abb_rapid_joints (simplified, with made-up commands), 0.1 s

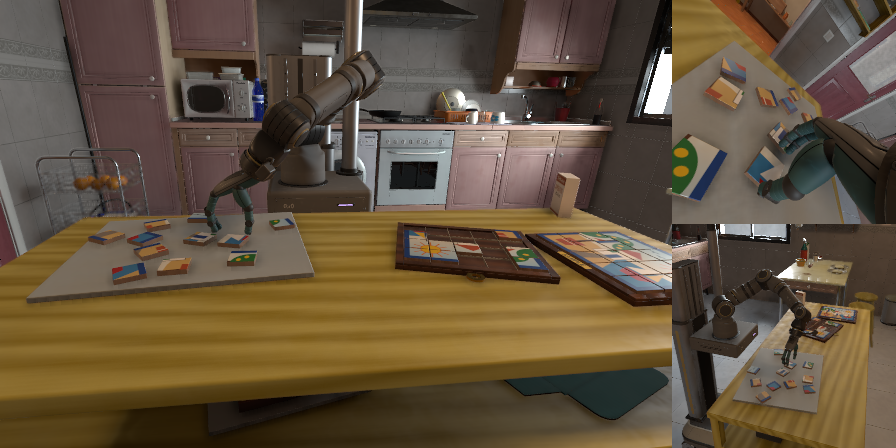R joints -42 58 -69 95 17 60 85, 473 -148 861, -1 -1 -100, -31 -95 1, 51, tips 13 7 105, 18 71 106, 3 71 105. Torso joints 490. Base. Camera 1123 -36 1095, -93 12 -33, 12 99 2
MoveAbsJ [-42.2,57.8,-68.7,95.0,16.8,60.2,85.3], v10, fine, tool0;
g_MoveTo 50.9;
Set_thumb [12.6,7.2,104.5];
Set_index [18.0,70.9,105.6];
Set_middle [3.0,70.5,105.1];
Set_torso [489.7];
Set_base [0.0,0.0,0.0];

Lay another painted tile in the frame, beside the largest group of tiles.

MoveAbsJ [-42.2,58.2,-68.3,95.1,17.0,59.7,85.5], v20, fine, tool0;
Set_thumb [12.6,7.4,104.6];
Set_index [18.0,71.1,105.6];
Set_middle [3.1,70.7,105.1];
Set_base [0.1,0.1,0.0];
